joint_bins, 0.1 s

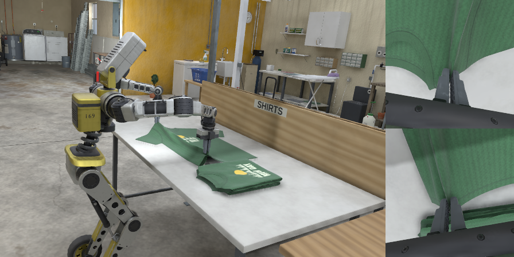R joints 109 50 -120 91 -77 75 -55, 484 -290 882, 0 0 -100, 100 2 0, 6. L joints 99 58 -104 91 -85 83 -57, 474 330 881, 0 0 -100, -100 -1 0, 4. Torso joints 348. Base. Camera -441 -1682 1465, 49 83 -27, 87 -49 8

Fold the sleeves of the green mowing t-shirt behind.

132 128 130 128 130 133 128 17 132 128 130 128 130 133 128 14 128 128 128 128
